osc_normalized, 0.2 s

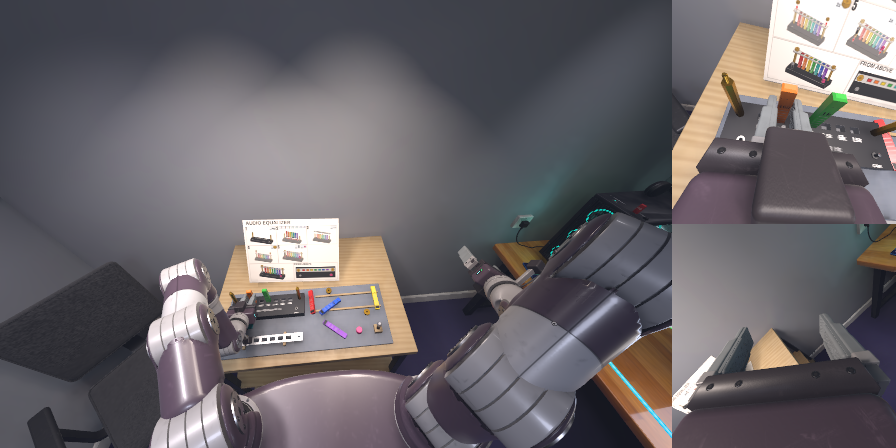R 374 -450 407, 87 -28 -41, -44 -80 -40, 94. L 490 297 97, 90 -1 -44, 0 -100 0, 22. Base. Camera 24 -7 933, 72 -6 -70, -9 -100 0

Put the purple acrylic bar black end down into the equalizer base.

[0.000, 0.000, 0.000, 0.000, 0.000, 0.000, -1.00, -0.061, 0.000, 0.018, 0.000, 0.000, 0.000, 0.54, 0.000, 0.000, 0.000]
